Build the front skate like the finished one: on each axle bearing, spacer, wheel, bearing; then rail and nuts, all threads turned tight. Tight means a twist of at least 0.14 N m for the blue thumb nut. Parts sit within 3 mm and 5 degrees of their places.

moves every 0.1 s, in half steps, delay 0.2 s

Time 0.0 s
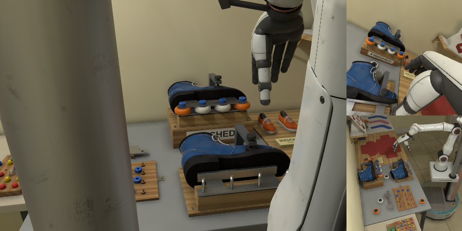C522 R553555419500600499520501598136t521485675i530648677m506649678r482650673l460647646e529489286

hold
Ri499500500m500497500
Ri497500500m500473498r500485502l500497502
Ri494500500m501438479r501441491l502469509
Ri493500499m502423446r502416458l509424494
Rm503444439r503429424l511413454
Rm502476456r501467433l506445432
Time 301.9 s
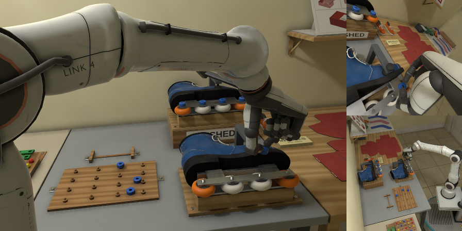C522 R555592404499600500581501559008t524545655i526583657m509564589r485561580l469559572e458516310

R530530497t503511495
R514516498
R504506499
hold
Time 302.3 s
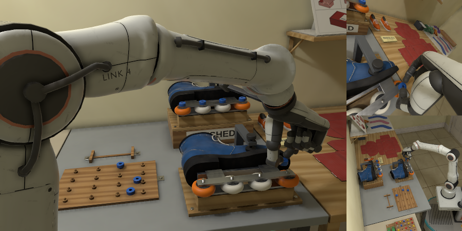C522 R566600404499600500581501559008t524545655i526583657m509564589r485561580l469559572e465517315

Rt501508497i500493496
Rt501506498i500495498
hold
R498498500
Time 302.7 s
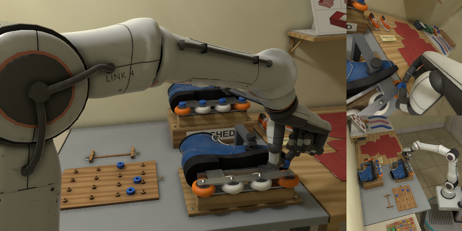C522 R566601404500600500581500559008t525545655i526583657m509564589r485561580l469559572e465517315

Ri501495497
hold
R498498498
hold
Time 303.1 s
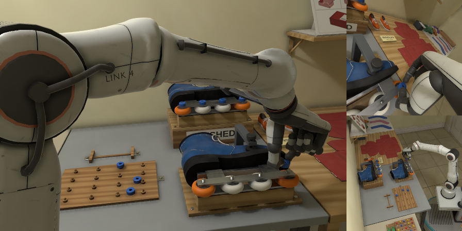C522 R566601404500600500581500559008t525545655i525584657m509564589r485561580l469559572e465517315

hold
R504506499
R510514500
R510514500
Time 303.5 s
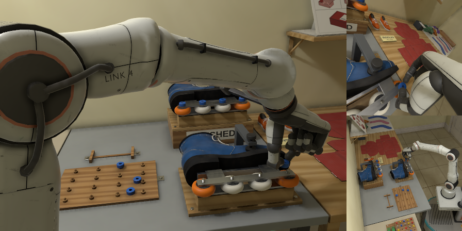C522 R566601404500600500581500559008t525545655i525584657m509564589r485561580l469559572e465517315

R508510499
R504508499
R502508500
R500506500
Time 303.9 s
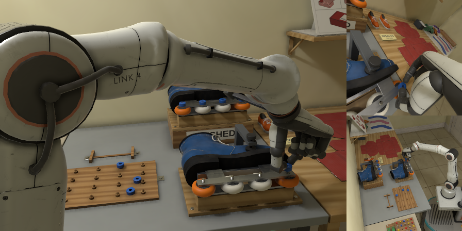C522 R568604404500600500581500559008t525545655i525584657m509564589r485561580l469559572e466517316

R500506498
Rt500506498i501494497
Rt500507497i501493496
Rt500508497i501492496
Ri502491496
R498504498500502500500t500510496i502489495
R498504498500512500500t500511496
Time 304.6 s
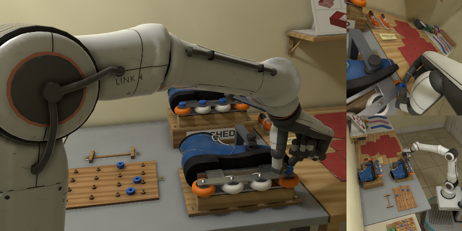C522 R568605404500600500581500559008t525545655i525584657m509564589r485561580l469559572e467518316

R498504498500524500500
R498504498498530500500
R496504499498528500500t501508497i502491496
R498504498500518500500t500503499i500497499
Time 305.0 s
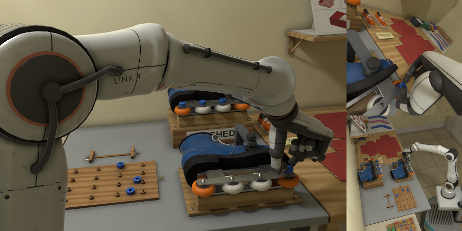C522 R568605404500600500587500549008t525545655i525584657m509564589r485561580l469559572e466518317

Rt500499500i500501500
Rt500498500
R498504498i500503500
Rt500497500
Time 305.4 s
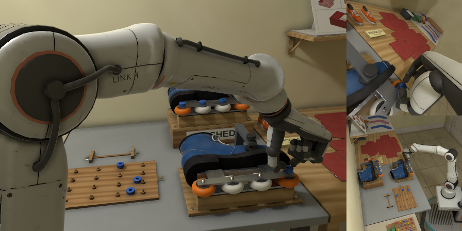C522 R568605404501600500592499539008t524545655i525584657m509564589r485561580l469559572e466518317

Rt500496500i499505500
Rt500498500m500500501r500500501l500500501
Ri499504500m500499507r500500504l500499502
Rt500501500i500502500m500499508r501499506l500497507
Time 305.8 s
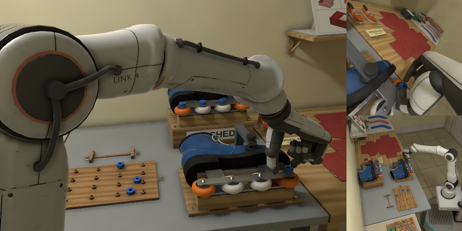C522 R568605404500600500592500539014t524541655i525589657m509564589r485561580l469559572e466518317

R498500498m500500508r501495507l501496507
R497508496m499500508r501497508l501498507
R497514492m499499507r499500505l501500505
R492510479m500500503r499501505l501501504
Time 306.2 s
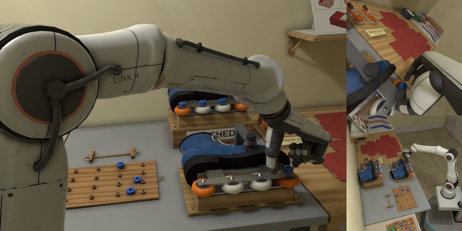C522 R568605404500600500592500539014t524542655i524592657m509563597r486559586l469556578e466518317

R493500471m500500502
R513498483i500498499m500500502l501500502
R532500508r500499501
R517500538m500499502
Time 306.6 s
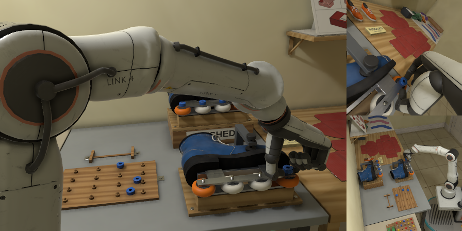C522 R567607400501600500592499539015t524542655i524594658m509563603r486558592l470556584e464517315

R487498549
R463498531t503504499
R459498497t503506498
R479496463t501502499
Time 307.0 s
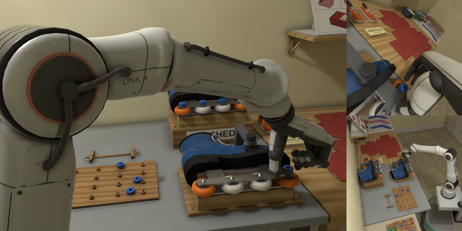C522 R569608406500600500592500539018t522538656i525591656m509562605r486557594l470556585e468518319

R511496449
R534500465
R538500499i501493498
R519498535i500498499
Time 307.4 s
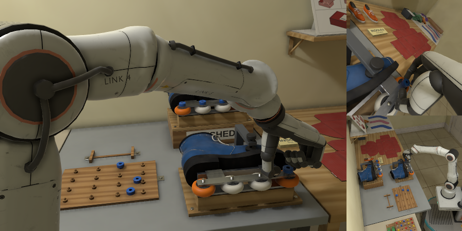C522 R566607402501600500592499539015t525543654i524596658m509562605r486557594l470556585e464517316

R487500549
R463498531
R459500497t503506499i500500501
R481498461t500502500
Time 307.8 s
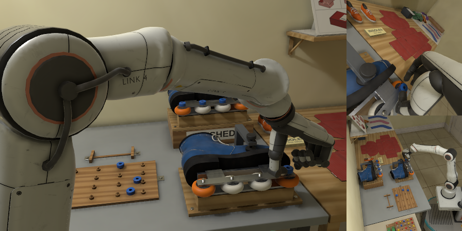C522 R569607406500600500592500539017t522538655i525591656m509562605r486557594l470556585e468518319

R511498449t499500500
R534502465t499499500i500496498
R538502497t500499500i501493497
R517498536i500498499
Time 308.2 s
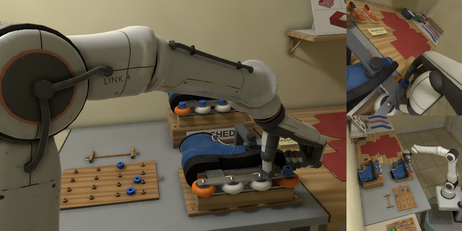C522 R566607402501600500592499539014t525543654i524596659m509562605r486557594l470556585e464517316

R487498549
R463498531
R459498497t503506499
R481498463t501502500
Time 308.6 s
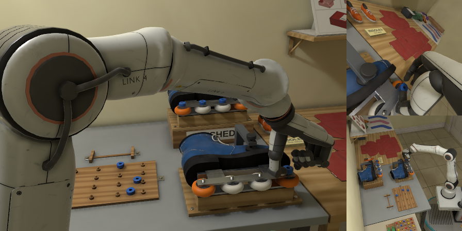C522 R569607407500600500592500539015t523539655i525591656m509562605r486557594l470556585e467518319

R511498449
R534502465t499499500
R538500497
R519498535
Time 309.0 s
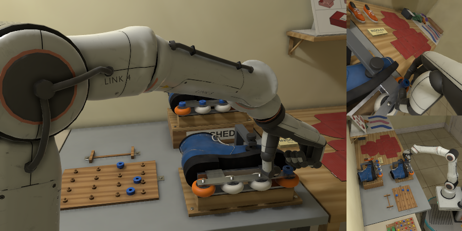C522 R566607402501600500592499540015t525543655i524596658m509562605r486557594l470556585e464517316

R487500549
R463498531
R459498497t504506499
R481498463t501502500
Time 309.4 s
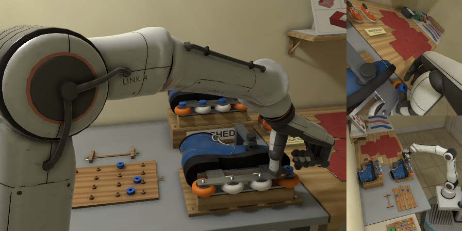C522 R569608406500600500592500539017t522538655i525591657m509562605r486557594l470556585e468518319

R511498449
R534500465
R538500497i501494498
R519500535i500498499
